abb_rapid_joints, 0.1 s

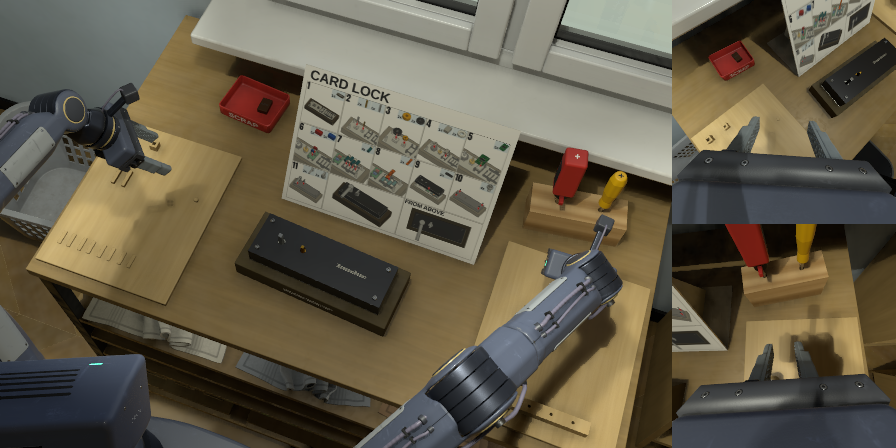R joints 19 42 -12 56 12 47 -39, 663 -476 141, 52 5 -85, 5 -100 -3, 30. L joints 34 23 29 81 -2 56 -58, 567 292 229, 40 -40 -82, -71 -71 0, 68. Torso joints 423. Base. Camera -81 -298 1413, 46 17 -87, 36 -93 1
T_ROB_R: MoveAbsJ [19.3,42.2,-12.2,56.2,11.8,47.0,-39.0], vmax, fine, tool0;
T_ROB_R: g_MoveTo 29.8;
T_ROB_L: MoveAbsJ [33.8,23.1,28.8,81.0,-2.4,55.6,-57.8], vmax, fine, tool0;
T_ROB_L: g_MoveTo 68.5;
Set_torso [422.7];
Set_base [0.0,0.0,0.0];

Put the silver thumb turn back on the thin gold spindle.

T_ROB_R: MoveAbsJ [17.4,43.7,-16.5,52.2,7.5,57.4,-34.3], vmax, fine, tool0;
